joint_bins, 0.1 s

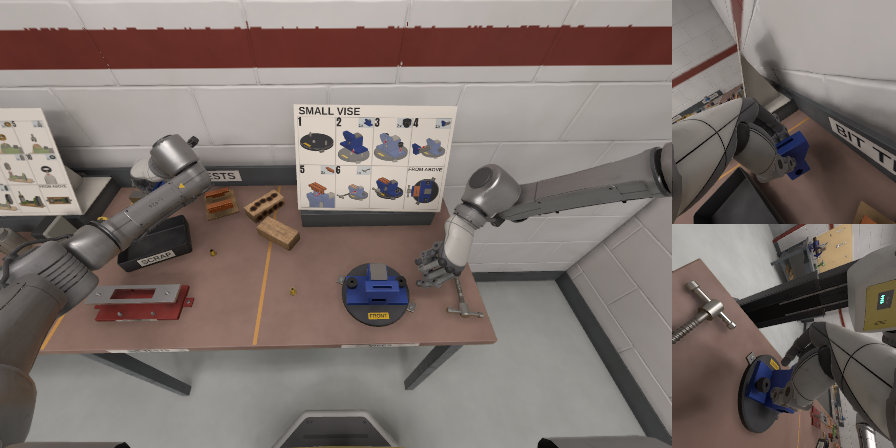R joints 81 64 -121 96 -25 60 1, 463 -200 98, 8 55 -83, -98 20 4, 23, tips 14 23 134, 17 79 135, 7 47 80, -11 43 71. L joints 43 43 -44 71 10 -91 111, 752 509 99, 21 18 -96, -16 -96 -22, 22, tips 16 -32 134, 24 -71 135, 6 -69 135, -12 -68 131. Torso joints 729. Base. Camera 136 1 660, 64 -1 -77, -1 -100 0

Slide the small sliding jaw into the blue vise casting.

128 128 128 128 129 127 129 56 128 128 128 128 128 128 128 128 128 128 128 128 128 128 128 129 128 127 128 16 128 128 128 128 128 128 128 128 128 128 128 128 128 128 128 128
